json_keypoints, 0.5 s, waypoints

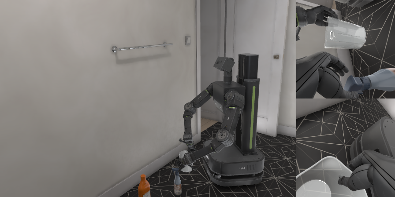R 370 9 217, 20 21 -96, -65 -71 -29, 0, tips 14 37 104, 18 46 106, 5 45 104, -10 40 102, -24 41 92. L 499 216 229, 55 -17 -82, 29 96 -1, 43, tips 13 -12 104, 17 -67 105, 4 -67 105, -10 -67 102, -23 -69 92. Camera 726 1750 1222, -1 -97 -26, -100 3 -6
{"right": {"points": [346.5, -16.8, 331.4, 376.5, 15.9, 219.5, 363.6, 1.8, 213.7], "thumb": [13.5, 36.7, 104.3], "index": [18.0, 46.5, 105.9], "middle": [4.5, 45.1, 104.4], "ring": [-10.3, 39.8, 101.9], "little": [-23.6, 41.4, 91.8]}, "left": {"points": [433.4, 236.3, 327.6, 508.2, 245.7, 229.2, 490.1, 185.8, 229.6], "thumb": [12.7, -11.8, 104.3], "index": [17.3, -66.9, 105.2], "middle": [3.8, -67.1, 104.8], "ring": [-10.3, -67.3, 102.5], "little": [-23.3, -68.6, 92.1]}}

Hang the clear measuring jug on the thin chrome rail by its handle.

{"right": {"points": [346.3, -17.0, 331.6, 376.6, 16.0, 219.9, 363.6, 1.7, 213.9], "thumb": [15.7, 67.8, 86.3], "index": [15.7, 23.7, 93.9], "middle": [4.3, 37.3, 100.3], "ring": [-9.4, 36.9, 100.6], "little": [-23.6, 41.3, 91.8]}, "left": {"points": [446.6, 232.2, 307.2, 521.4, 241.9, 208.8, 503.6, 182.4, 209.0], "thumb": [12.8, -12.2, 104.1], "index": [17.2, -67.0, 105.1], "middle": [3.8, -67.1, 104.7], "ring": [-10.2, -66.6, 102.5], "little": [-23.3, -68.8, 92.1]}}
